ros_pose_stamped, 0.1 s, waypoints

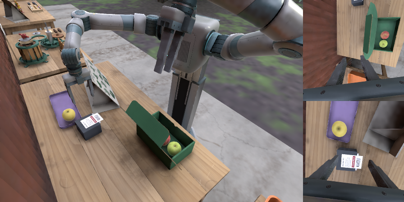R 622 -292 215, -1 1 -100, -98 20 1, 98. L 577 203 588, 35 0 -94, -94 1 -35, 46. Base. Camera 984 467 868, -61 -45 -66, -63 78 5
right_pose: {position: {x: 0.6222, y: -0.2923, z: 0.2154}, orientation: {x: 0.633, y: -0.774, z: -0.006, w: 0.002}}
right_gripper: {position: 0.0983}
left_pose: {position: {x: 0.5767, y: 0.2030, z: 0.5883}, orientation: {x: -0.694, y: 0.698, z: -0.126, w: 0.124}}
left_gripper: {position: 0.0462}
base: {forward: 0.0000, left: 0.0000, turn_left: 0.000}

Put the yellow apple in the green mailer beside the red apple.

right_pose: {position: {x: 0.6686, y: -0.3767, z: 0.1572}, orientation: {x: 0.629, y: -0.777, z: -0.003, w: 0.000}}
left_pose: {position: {x: 0.5765, y: 0.2033, z: 0.5883}, orientation: {x: -0.695, y: 0.696, z: -0.128, w: 0.124}}
base: {forward: 0.0002, left: -0.0002, turn_left: 0.000}
